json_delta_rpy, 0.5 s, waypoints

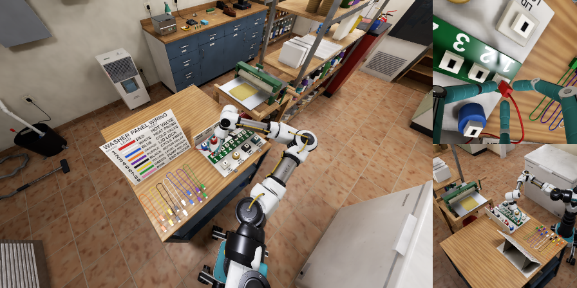R 351 -536 77, 19 33 -93, 46 80 38, 27, tips 0 -20 199, 17 10 200, -17 10 199. Base. Head -71 56. Camera 179 -79 901, 18 -53 -83, -95 -32 0

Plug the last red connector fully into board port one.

{"arm": {"position": {"x": 2.9, "y": 1.5, "z": 10.6}, "rotation": {"roll": -18.3, "pitch": 10.4, "yaw": -2.4}, "thumb": {"thumb_x": 0.0, "thumb_y": 0.1, "thumb_z": 0.0}, "index": {"index_x": -0.2, "index_y": -0.1, "index_z": 0.3}, "middle": {"middle_x": 0.3, "middle_y": -0.1, "middle_z": -0.1}}, "base": {"forward": -0.1, "left": -0.1, "turn_left": 0.0}}
